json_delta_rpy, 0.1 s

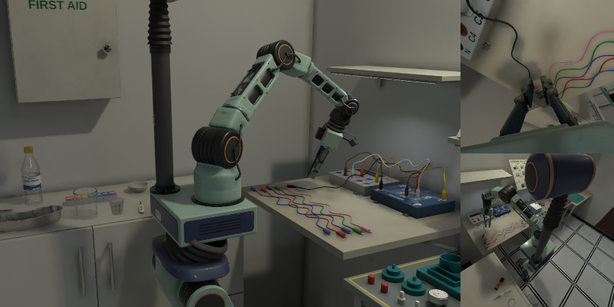R 525 251 83, -22 33 -92, -52 -83 -17, 20. Base. Camera -482 -1178 555, 41 88 -23, 91 -42 0

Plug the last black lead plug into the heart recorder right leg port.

{"arm": {"position": {"x": -1.7, "y": 10.9, "z": -7.8}, "rotation": {"roll": 3.0, "pitch": 6.2, "yaw": -2.1}}}
